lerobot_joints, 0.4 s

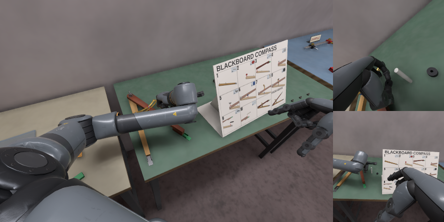R joints 16 50 5 135 85 -85 32, 454 -153 242, -24 44 -87, 87 49 0, 69, tips 17 -12 122, 29 104 124, 6 43 77, -13 40 66. L joints 33 41 -50 104 14 -111 105, 559 236 28, -4 9 -99, -52 -85 -6, 5, tips 16 -30 107, 25 -58 109, 6 -45 63, -13 -42 57. Torso joints 617. Base. Head 25 49. Camera 121 33 569, 60 28 -75, 42 -91 0
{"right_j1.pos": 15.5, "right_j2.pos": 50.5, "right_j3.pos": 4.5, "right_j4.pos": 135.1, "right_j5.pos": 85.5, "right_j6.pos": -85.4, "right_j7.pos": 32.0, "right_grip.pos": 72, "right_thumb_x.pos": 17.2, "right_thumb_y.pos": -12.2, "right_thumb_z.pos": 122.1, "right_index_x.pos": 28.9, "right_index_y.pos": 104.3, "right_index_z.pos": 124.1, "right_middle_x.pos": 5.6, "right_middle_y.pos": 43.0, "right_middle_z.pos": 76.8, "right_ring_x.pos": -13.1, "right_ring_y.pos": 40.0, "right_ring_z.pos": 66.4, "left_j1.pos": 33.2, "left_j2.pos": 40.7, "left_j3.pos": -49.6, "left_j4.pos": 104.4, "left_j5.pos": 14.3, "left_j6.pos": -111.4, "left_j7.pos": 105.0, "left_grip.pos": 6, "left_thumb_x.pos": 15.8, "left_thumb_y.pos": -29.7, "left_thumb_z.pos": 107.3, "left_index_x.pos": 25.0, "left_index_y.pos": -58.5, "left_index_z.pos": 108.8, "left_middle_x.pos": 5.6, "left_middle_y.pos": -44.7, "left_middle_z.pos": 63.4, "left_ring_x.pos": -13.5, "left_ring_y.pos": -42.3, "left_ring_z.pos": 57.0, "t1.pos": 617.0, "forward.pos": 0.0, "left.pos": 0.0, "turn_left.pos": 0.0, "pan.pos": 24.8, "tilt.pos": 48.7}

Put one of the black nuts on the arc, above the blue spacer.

{"right_j1.pos": 15.5, "right_j2.pos": 50.5, "right_j3.pos": 4.5, "right_j4.pos": 135.2, "right_j5.pos": 85.5, "right_j6.pos": -85.4, "right_j7.pos": 32.1, "right_grip.pos": 73, "right_thumb_x.pos": 17.3, "right_thumb_y.pos": -12.0, "right_thumb_z.pos": 122.0, "right_index_x.pos": 29.0, "right_index_y.pos": 105.0, "right_index_z.pos": 123.8, "right_middle_x.pos": 5.6, "right_middle_y.pos": 43.2, "right_middle_z.pos": 75.5, "right_ring_x.pos": -13.3, "right_ring_y.pos": 40.7, "right_ring_z.pos": 65.7, "left_j1.pos": 31.9, "left_j2.pos": 43.8, "left_j3.pos": -47.6, "left_j4.pos": 109.2, "left_j5.pos": 15.0, "left_j6.pos": -112.1, "left_j7.pos": 102.5, "left_grip.pos": 0, "left_thumb_x.pos": 18.4, "left_thumb_y.pos": -38.6, "left_thumb_z.pos": 103.9, "left_index_x.pos": 24.0, "left_index_y.pos": -50.4, "left_index_z.pos": 104.6, "left_middle_x.pos": 5.6, "left_middle_y.pos": -44.8, "left_middle_z.pos": 63.3, "left_ring_x.pos": -13.4, "left_ring_y.pos": -42.3, "left_ring_z.pos": 56.9, "t1.pos": 617.0, "forward.pos": 0.0, "left.pos": 0.0, "turn_left.pos": 0.0, "pan.pos": 24.7, "tilt.pos": 48.7}
